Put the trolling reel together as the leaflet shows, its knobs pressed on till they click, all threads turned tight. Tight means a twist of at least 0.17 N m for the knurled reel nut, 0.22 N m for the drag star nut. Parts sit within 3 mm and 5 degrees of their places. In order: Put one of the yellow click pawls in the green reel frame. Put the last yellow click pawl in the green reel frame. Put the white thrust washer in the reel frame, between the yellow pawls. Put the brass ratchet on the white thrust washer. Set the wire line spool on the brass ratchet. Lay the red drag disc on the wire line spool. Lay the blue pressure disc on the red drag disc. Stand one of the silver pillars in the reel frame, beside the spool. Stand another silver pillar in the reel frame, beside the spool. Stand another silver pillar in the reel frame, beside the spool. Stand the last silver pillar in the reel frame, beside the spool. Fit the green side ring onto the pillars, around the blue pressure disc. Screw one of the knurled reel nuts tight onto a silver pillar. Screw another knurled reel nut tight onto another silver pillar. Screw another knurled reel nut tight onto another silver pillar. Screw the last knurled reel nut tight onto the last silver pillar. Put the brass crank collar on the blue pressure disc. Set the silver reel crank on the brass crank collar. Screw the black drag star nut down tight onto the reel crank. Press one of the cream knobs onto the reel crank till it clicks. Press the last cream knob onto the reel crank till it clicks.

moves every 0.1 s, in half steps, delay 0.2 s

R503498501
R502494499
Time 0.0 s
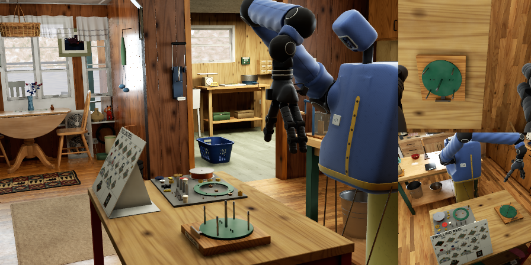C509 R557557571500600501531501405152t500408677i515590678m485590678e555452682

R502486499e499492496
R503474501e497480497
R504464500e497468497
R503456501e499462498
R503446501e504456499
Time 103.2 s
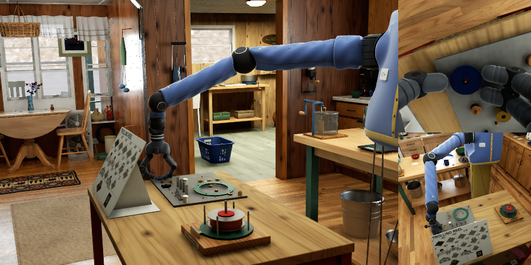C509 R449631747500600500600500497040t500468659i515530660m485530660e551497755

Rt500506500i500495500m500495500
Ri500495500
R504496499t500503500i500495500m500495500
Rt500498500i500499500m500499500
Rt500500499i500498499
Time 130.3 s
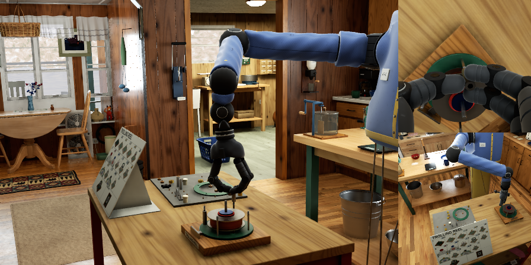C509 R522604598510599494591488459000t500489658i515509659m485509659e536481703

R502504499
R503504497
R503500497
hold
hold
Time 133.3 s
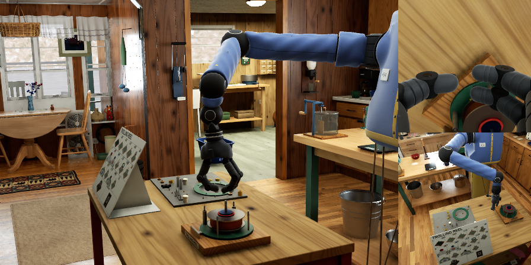C509 R511608623510599495591489459015t500480658i515518660m485518660e539480722

R449504621501500502500e524496576
R449504621e525492567
R448502619
R447502622503500503500
R447502622
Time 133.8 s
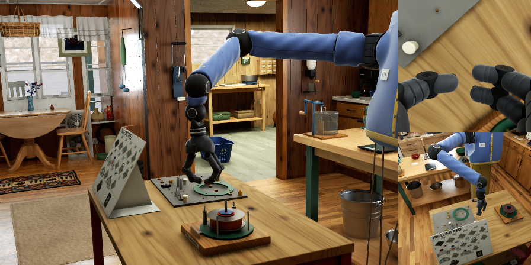C509 R497610656509599495591489459015t500480658i515518660m485518660e546479743

R448504619e523498549
R448502619e519498540
R448502619e518502536
R450504619503500503500e516506530
R454504611e514508527
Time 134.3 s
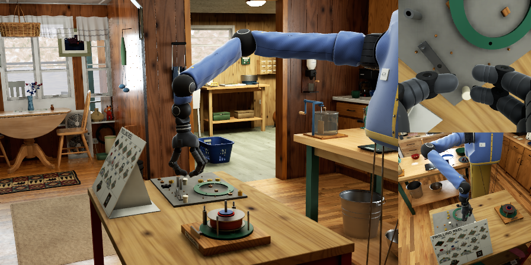C509 R483611689509600495591490459015t500480658i515518660m485518660e552478756

R465508583e508512516
R479514553e498518501
R491510522e497512497
R500502504
hold
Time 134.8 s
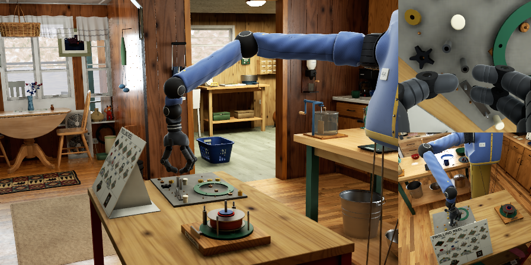C509 R475615708508600496591491459015t500480659i515518660m485518660e555480761

hold
hold
hold
R501518497
R501540497
R504550499
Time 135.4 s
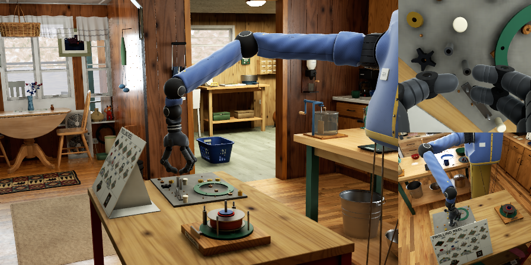C509 R475615709507600497591492459015t500480659i515518660m485518660e554481760

R502540499
R504522499
hold
hold
Rt500505500i500496500m500495500
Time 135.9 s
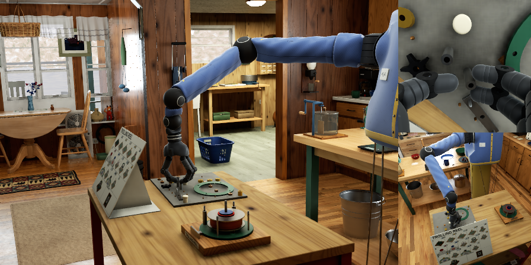C509 R475625709508600497591492459015t500480659i515518660m485518660e553486759

Rt500506500i500495500
Rm500495500
Rt500504500i500495500m500495500
Rt500503500i500495500m500495500
Rt500503500i500495500m500494500
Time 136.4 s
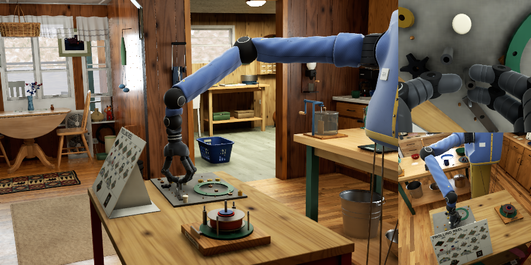C509 R475625708507600497591492459005t500486658i515514660m485513660e553486759

Rt500504500i500495500
Rt500500499i500500499m500499499
Rt500501498i500499499m500499498
hold
Rt500503499i500497499m500497499
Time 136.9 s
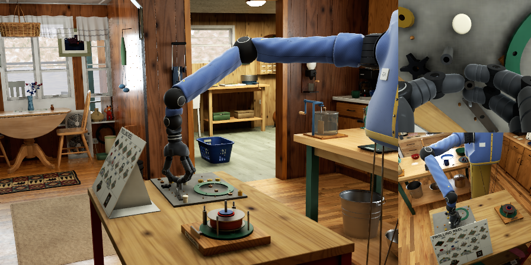C509 R475625708507600497591492459000t500488659i515509660m485509661e553486759

hold
Ri500498499
hold
Ri500499500
hold
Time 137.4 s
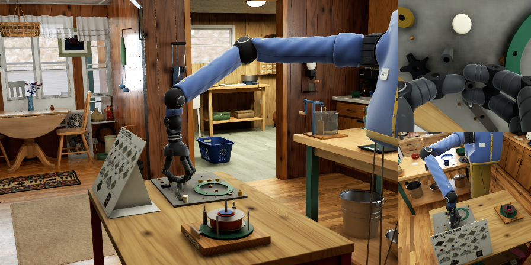C509 R475625708507600497591492459000t500490658i515508659m485507660e553486759

hold
R503478497
R505462490
R511462455
R523472419e484488470
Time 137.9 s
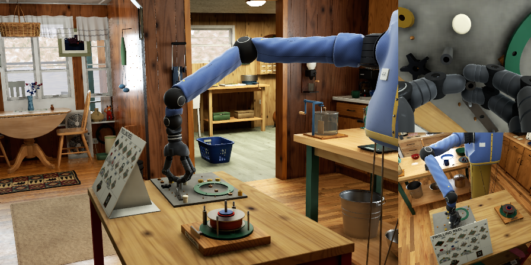C509 R475623708507600497591492459000t500490658i515507659m485507660e554484760

R528478391e477490455
R530478380e472500448
R531478376e471502445
R531480377e472502442
R533480377e473504438
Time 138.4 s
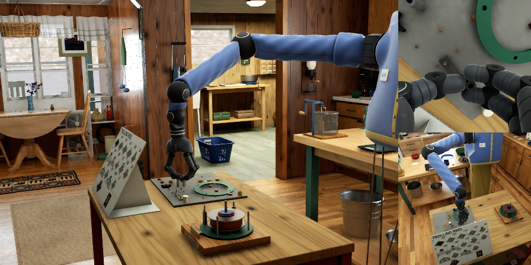C509 R480616684507600497591492459000t500490658i515507659m485507660e549481750

R533476377e473502433
R533478377e474500429
R531478376e474502424
R531478376e476498417
R531478377
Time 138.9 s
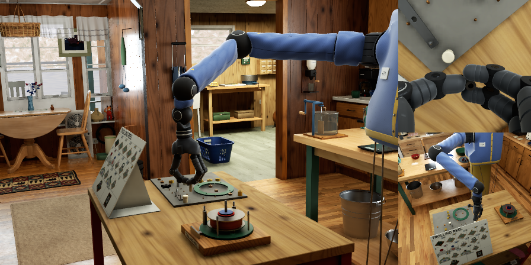C509 R488612652507600497591492459000t500490658i515507659m485507660e542480732

R531478377
R531476377
R531480377
R533480377e487500402
R533478377e490500399
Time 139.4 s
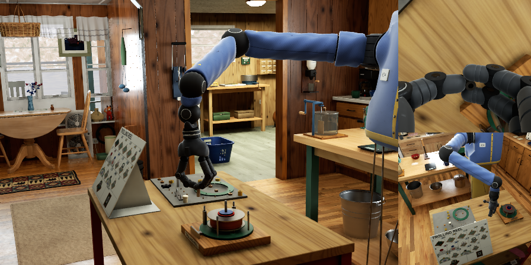C509 R495606619507600497591492459000t500490658i515507659m485507660e537480709

R531478377e494502398
R531480377e498506396
R531480377e502504397
R532478379e507500397
R529482389
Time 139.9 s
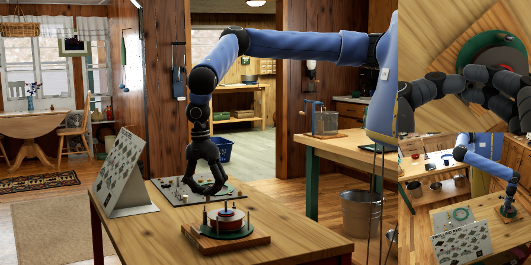C509 R503602586507600497591492459000t500490658i515507659m485507660e535479682

R521500420
R513518455
R507516485
R501504497
R502498499
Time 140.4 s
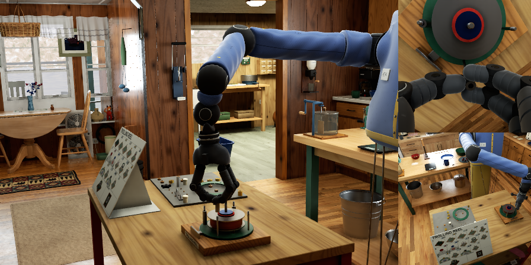C509 R508602565507600497591492459000t500490658i515507659m485507660e537481666

hold
hold
hold
hold
R502500499
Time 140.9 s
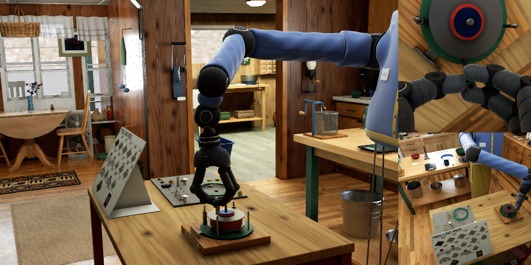C509 R508602565507600497591492459000t500490658i515507659m485507660e537481666

hold
hold
hold
R502498499501500497500
R500498500500500496500
R500500500
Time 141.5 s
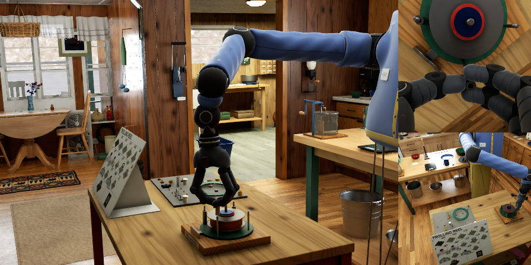C509 R508602565508600497591492459000t500490658i515507659m485507660e537482666

R502502499
R502502499
R502502499
R504502499
R504502499
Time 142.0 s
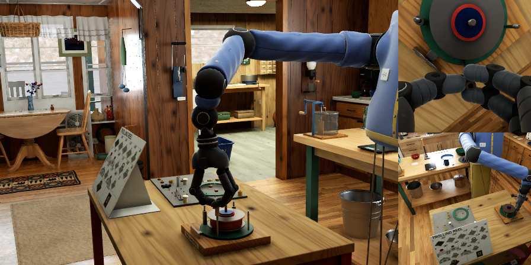C509 R507603565509600497591490459000t500490658i515507659m485507660e537483665

R501504497
R501506497
R504504499
hold
hold
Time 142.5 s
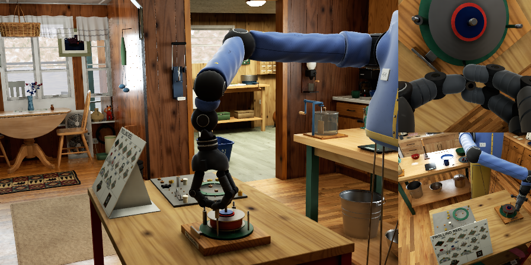C509 R508605565509600497591490459000t500490658i515507659m485507660e537484665

hold
R501518497
R501540497
R502548499
R502538499
R504522499
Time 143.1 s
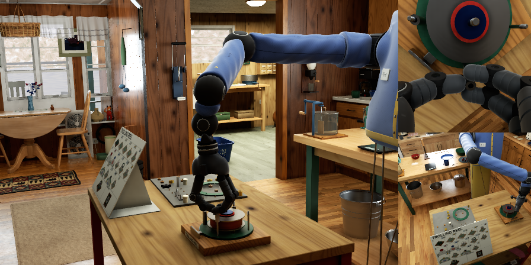C509 R507611565509600497591490459000t500490658i515507659m485507660e537488664

hold
hold
hold
hold
Rt500500499i500501500m500500499
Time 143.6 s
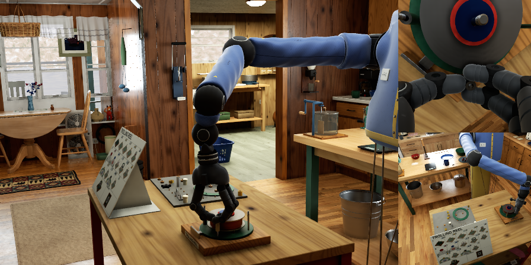C509 R508615565509600497591490459000t500490658i515507659m485507660e537490664

Rt500496500i500504500m500505500
Rt500492501i500509500m500509500
Rt500491501i500510501m500510501
Ri500509501m500509501
hold
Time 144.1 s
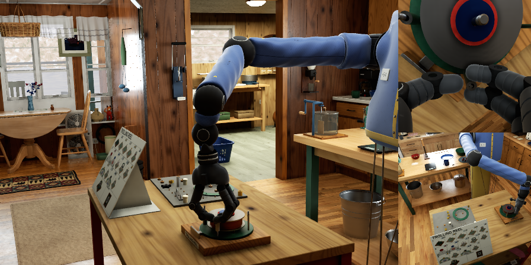C509 R508615565509600497591490459008t500484658i515514660m485514659e537490664

Ri500501500m500502500
hold
R502482499
R503452501
R495438527e497462527
R487450569500502500500e492466565
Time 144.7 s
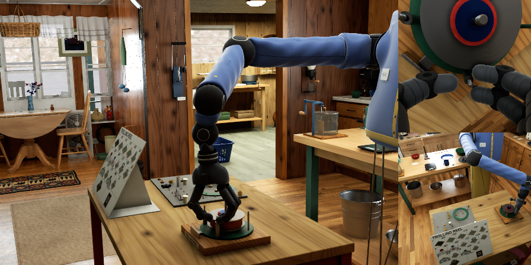C509 R507613565509600497591491459016t500480658i515518660m485519660e537488665

R476472607500504500500e491476595
R471492624
R471504628500502500500
R470506626500504500500
R472504626502504499500e505498599
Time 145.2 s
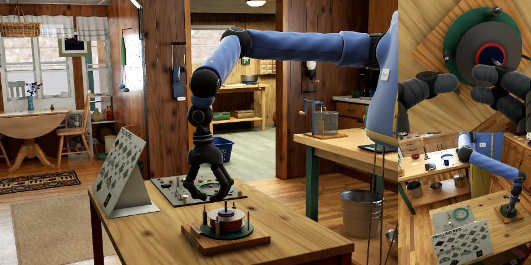C509 R502604589508600496590491458015t500480658i515518660m485519660e535481690

R472504626e508494591
R472504626502502499500e512494589
R472506626500504500500
R470506626501504502500
R471506628
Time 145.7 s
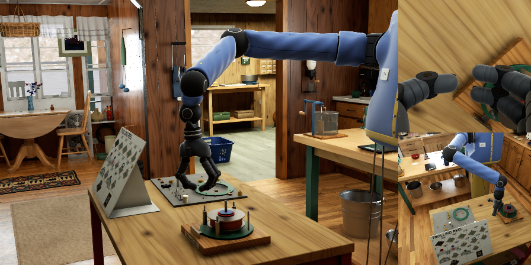C509 R494606623508600496589491455015t500480658i515518660m485519660e538480718

R472506626502504499500e522498577
R472504626
R470504626503504501500
R471504628501504502500
R473506627e526504565
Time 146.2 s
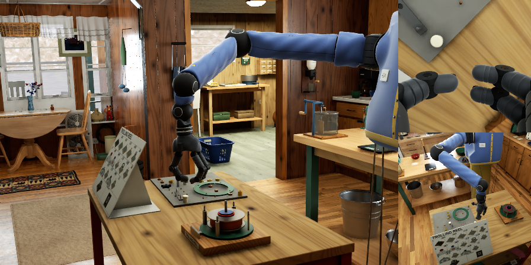C509 R486609657508600496587491452015t500480658i515518660m485519660e545479740

R473504627500502500500e525500557
R471504624501504502500
R472506626503504501500
R470504626503504501500
R471504622e519504534
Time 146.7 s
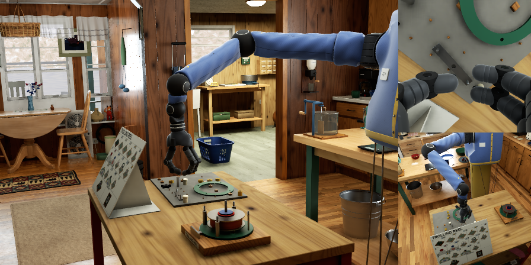C509 R478611692507600495586491450015t500480658i515518660m485519660e553480757

R479510604501502502500
R485514569501502502500
R493514539
R497506514
hold
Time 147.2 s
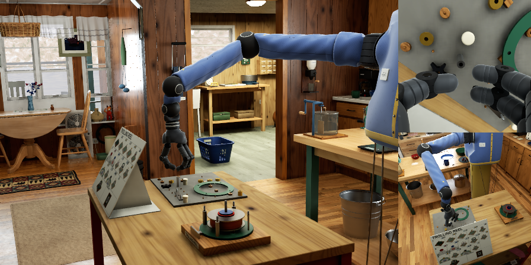C509 R472614718507600495585491448015t500480658i515518660m485519660e557482765

hold
hold
R504496499
R504500499
R503518497
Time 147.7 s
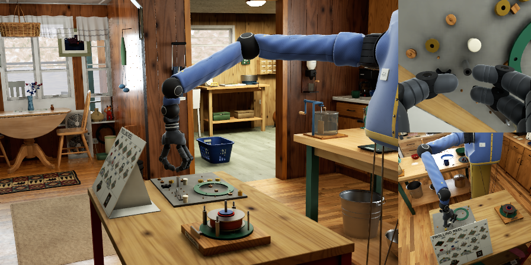C509 R471615719507600496585492448015t500480658i515518660m485519660e557482765

R503538497
R501544497
R501540497
R504522499
R504504499
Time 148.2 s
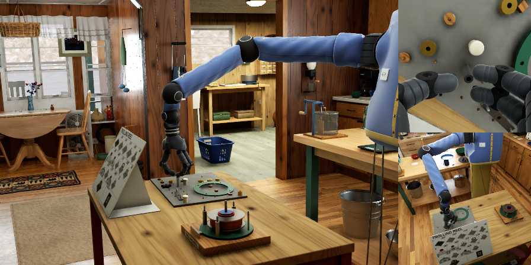C509 R471623719507600496585492448015t500480658i515518660m485519660e556487763

hold
Rt500505500i500496500m500496500
Ri500495500m500495500
Rt500505500i500495500m500495500
Rt500504500i500495500m500495500
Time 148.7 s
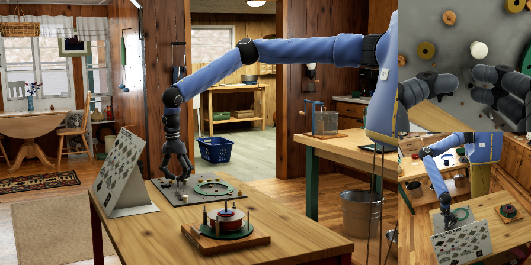C509 R472625719507600496585492448012t500483658i515517660m485517660e556488763

Ri500495500m500495500
Rt500503500i500495500m500495500
Rt500504500i500495500m500495500
Rt500499500i500499500m500499500
Rt500500499i500499499m500499499
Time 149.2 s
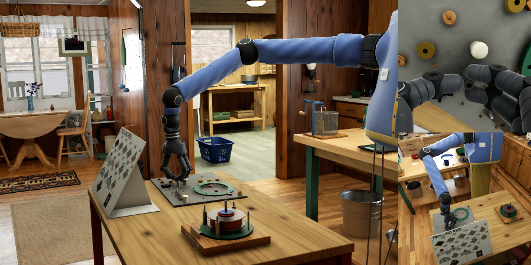C509 R472625719507600496585492448000t500488659i515509660m485510660e556488763

Rt500501498i500499498m500499498
Rt500503498i500498498m500497498
Ri500498499
hold
hold
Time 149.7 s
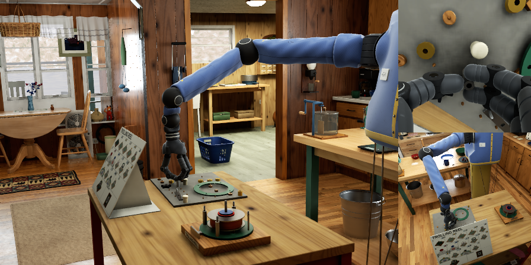C509 R472625719507600496585492448000t500488658i515508659m485509659e556488763

hold
hold
hold
Rt500501500i500499500m500499500
hold
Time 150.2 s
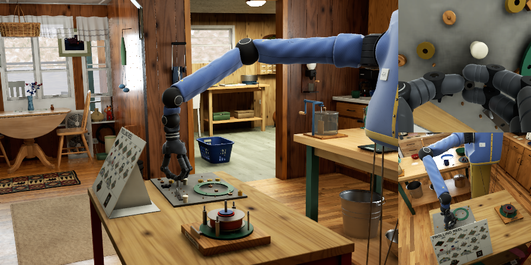C509 R472625719507600496585492448000t500489658i515508659m485508659e556488763

hold
R503478497
R507462491500502500500
R520462461500508500500e499484496
R534472425502516499500e494490489
R543476399502520499500e490498485
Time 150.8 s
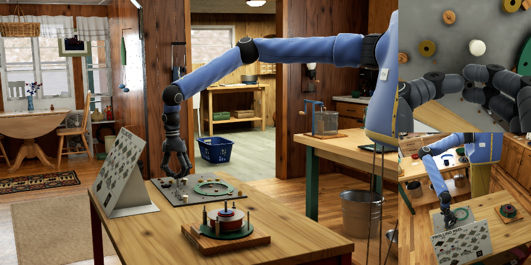C509 R472621717506600496584492447000t500489658i515508660m485508660e556485764

R548478388502522499500t500502499e486504480
R551478385500524500500i500498499e484502474
R554480386500524500500m500498499
R552478387499524498500t500502499
R551476385499524498500
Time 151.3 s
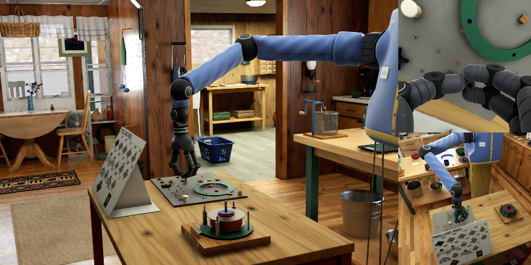C509 R484616690505600496572494431000t500489658i515508660m485508660e554483760

R550476383497524499500e478506459
R551478385498524501500t500502499e477502455
R551478385500524500500
R551476385499522498500
R553480384499522498500
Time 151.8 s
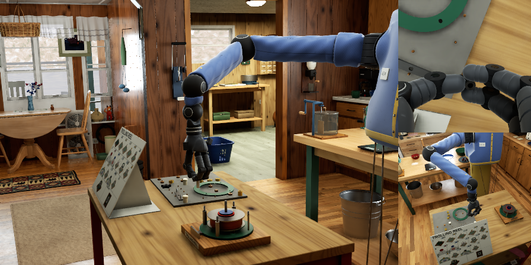C509 R497610660503600495555494417000t500490658i515507659m485507659e548484748

R549478386500524500500i500498499e474504437
R551478385500524500500e474502431
R553478384499524498500e475504428
R553476384497524499500e478502423
R553478384497522499500e480474411
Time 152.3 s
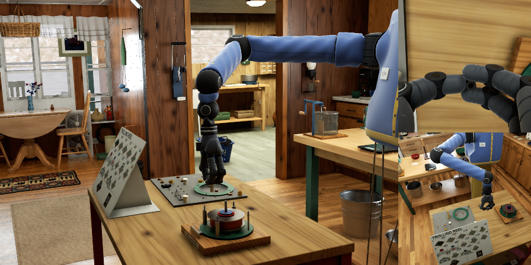C509 R509605630502600494536494407000t500490657i515507659m485507659e541485730

R551478385500522500500e481472403
R551478385500524500500e484486406
R552480387497524499500e487508409
R552478387497522499500e491506412
R551482389497522499500e496486397
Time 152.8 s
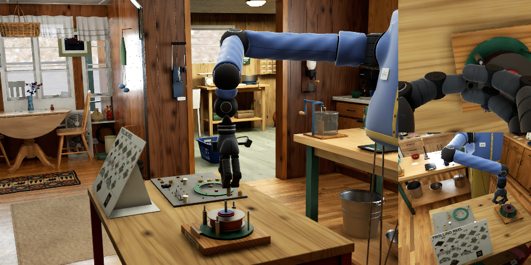C509 R522600599501600493514493401000t500490657i515506659m485507659e536481705

R546490400499520498500e500478402
R530508431498514501500e501494434
R516532468
R505526492498502501500
Rt500501500i500499500
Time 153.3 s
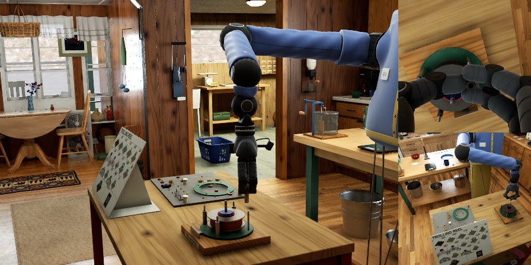C509 R532600575500600493497493400000t500490657i515506659m485507659e535479684

hold
hold
Rm500499500
hold
hold
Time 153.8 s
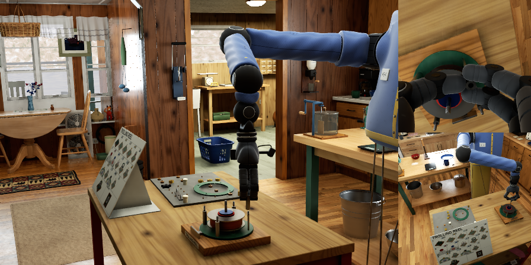C509 R533602575500600492497492400000t500490658i515507660m485507659e535480684

R502500499
hold
hold
hold
R502498499497500497500
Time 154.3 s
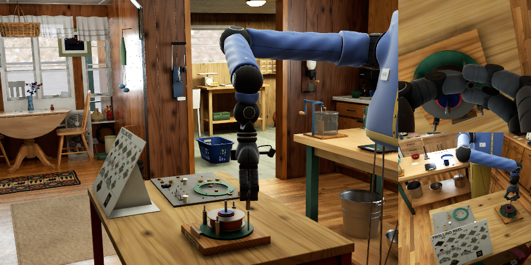C509 R533602575500600492497492400000t500490658i515507660m485507659e535480684

R503498501494500496500
R503500501495500498500
R504502499497500499500
R503504497
R503502497
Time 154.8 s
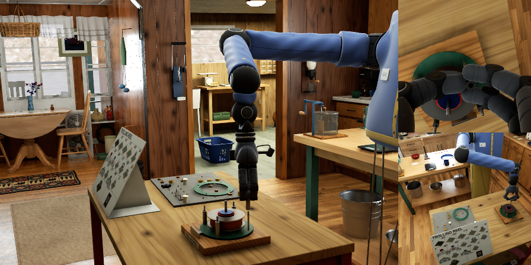C509 R533603575502599489497489401000t500490658i515507660m485507659e535482687

R503502497
R504502499
R502504499
R502506499
hold
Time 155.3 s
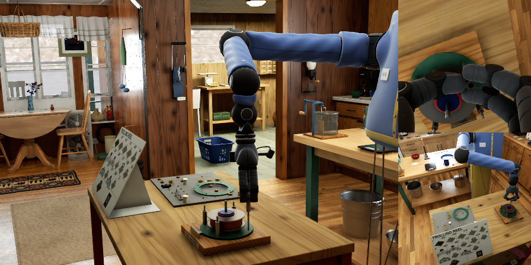C509 R533604575502599489497489401000t500490658i515507660m485507659e535483687

hold
hold
R504520499
R502540499
R502548499
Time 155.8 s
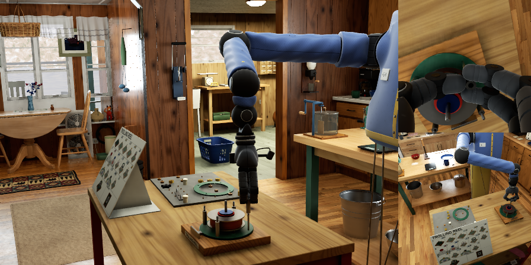C509 R533606575502599489497489401000t500490658i515507660m485507659e535484687

R501538497e496524495
R504522499
R501504497
hold
hold
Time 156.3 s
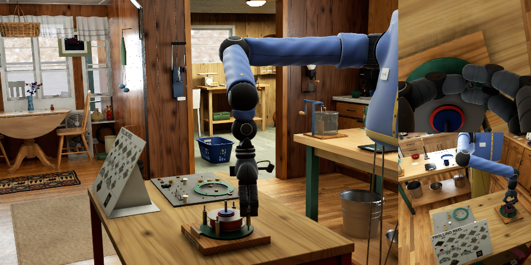C509 R533615575502599489497489401000t500490658i515507660m485507659e534489686

Rt500500499i500500499m500501500
Rt500496500i500505500m500505500
Rt500492501i500510500m500510500
Rt500491501i500511501m500511501
Ri500510501m500509501
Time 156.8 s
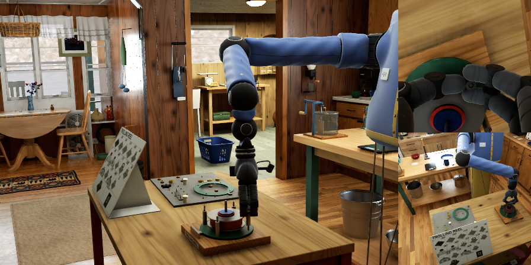C509 R533615575502599489497489401001t500487658i515510659m485510659e534489686

Ri500505500
Ri500501500m500501500
hold
R504482499
R503452501
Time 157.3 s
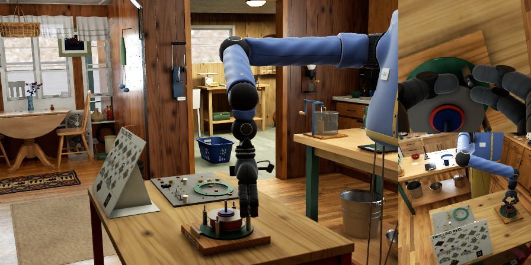C509 R533615575502599489497489401016t500480658i515519660m485519660e535489686

R497440527501488502500t500492500i500508500m500508500
R492454569501468504500t500483501i500517501m500516501e504452563
R484476606502454506500t500482507i500524513m500524513e507458587
R479494623502448506500t500477517i500525517m500525517e510470601
R477506628504444505500t500476515i500527514m500527514e513478598
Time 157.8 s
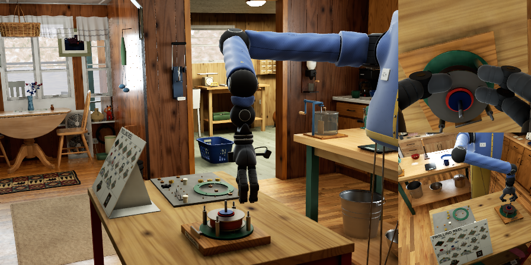C509 R531604588501599490517490402044t500466661i515533664m485533664e536479698

R479512627504444505500t500474509i500526506m500526506e517478598
R479510623504444505500t500474503i500525502m500525502e520478595
R480508625504444505500t500474501i500527500m500527500e524480593
R478508625504444505500t500474500i500522500m500523500e527482590
R479508627504444505500t500481500m500514500e530484587
